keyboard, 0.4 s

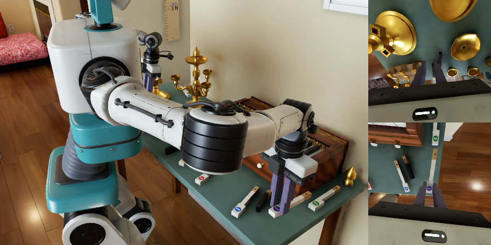R 231 575 597, 0 100 0, 50 0 -87, 21. L -181 588 1306, -19 98 -2, 48 7 -87, 24. Base. Camera 658, -1 48 87, 100 2 0

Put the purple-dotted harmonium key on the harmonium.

R> d14 r69 w20 q1 j1 x21
